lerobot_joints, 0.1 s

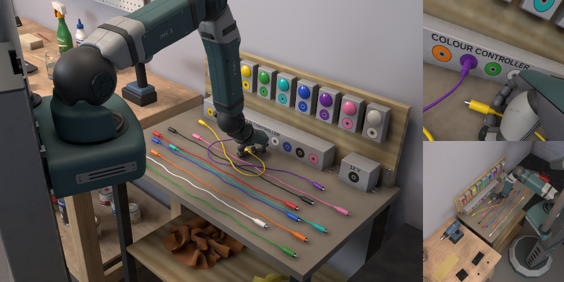R joints -24 70 100 -31 30, 563 261 856, 0 33 -95, 100 2 0, 8, tips 18 30 106, 18 63 107, 6 43 75. Torso joints 825. Base. Camera -62 -852 1656, 35 79 -51, 91 -41 -1
{"j1.pos": -24.4, "j2.pos": 69.8, "j3.pos": 100.3, "j4.pos": -31.2, "j5.pos": 29.8, "grip.pos": 8, "thumb_x.pos": 17.6, "thumb_y.pos": 30.3, "thumb_z.pos": 105.9, "index_x.pos": 17.9, "index_y.pos": 63.2, "index_z.pos": 107.4, "middle_x.pos": 6.2, "middle_y.pos": 43.4, "middle_z.pos": 74.8, "t1.pos": 824.5, "forward.pos": 0.0, "left.pos": 0.0, "turn_left.pos": 0.0}

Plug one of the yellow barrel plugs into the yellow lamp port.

{"j1.pos": -24.4, "j2.pos": 69.9, "j3.pos": 100.2, "j4.pos": -31.2, "j5.pos": 29.7, "grip.pos": 4, "thumb_x.pos": 17.7, "thumb_y.pos": 34.3, "thumb_z.pos": 105.9, "index_x.pos": 17.9, "index_y.pos": 59.2, "index_z.pos": 107.4, "middle_x.pos": 6.1, "middle_y.pos": 43.5, "middle_z.pos": 74.4, "t1.pos": 824.5, "forward.pos": 0.0, "left.pos": 0.0, "turn_left.pos": 0.0}
